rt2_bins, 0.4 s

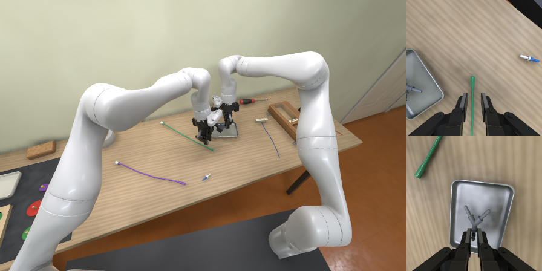R 617 -271 51, -17 -3 -99, 99 -4 -17, 10. L 513 -136 81, -11 -13 -98, -73 68 -1, 24. Camera 20 -15 702, 64 -13 -76, -20 -98 0

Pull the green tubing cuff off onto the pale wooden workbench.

0 128 128 116 128 128 128 177 129 153 175 128 128 128 184
